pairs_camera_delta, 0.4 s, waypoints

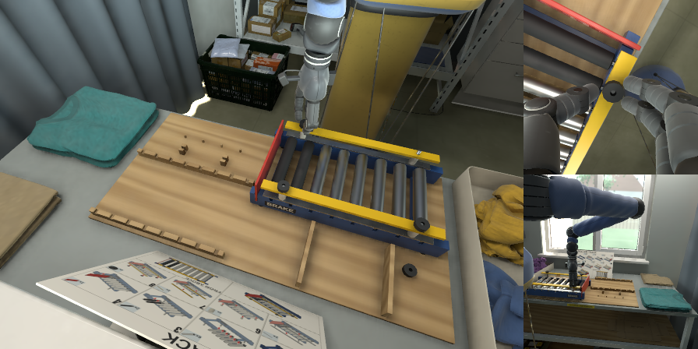R 123 -149 746, -1 58 81, -5 -81 58, 30, tips 0 -27 177, 15 26 178, -15 26 179. Base. Camera 653, 0 -59 -81

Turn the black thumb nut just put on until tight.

position x=+2 y=+0 z=+1 rotation rx=+0.2 ry=-25.4 rz=-35.2 grip=-1 thumb thumb_x=+0 thumb_y=+1 thumb_z=+0 index index_x=+0 index_y=+0 index_z=+0 middle middle_x=+0 middle_y=+0 middle_z=+0 | base forward=+0 left=+0 turn_left=+0.0
